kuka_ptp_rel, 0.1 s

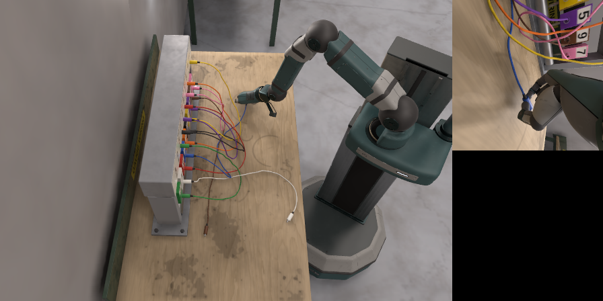R joints 93 58 109 -35 -47, 11 -576 15, -46 -30 -84, 54 -84 1, 3, tips 18 33 107, 18 57 108, 7 45 63. Torso joints 703. Base. Camera 987 -36 1340, -45 -30 -84, -55 83 0

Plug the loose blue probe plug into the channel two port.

PTP_REL {A1 0.86, A2 -0.96, A3 3.93, A4 -2.95, A5 0.31}
GRIP(0.5)
SET_thumb({thumb_x -0.1, thumb_y 1.0, thumb_z -1.0})
SET_index({index_x 0.0, index_y -1.0, index_z -1.0})
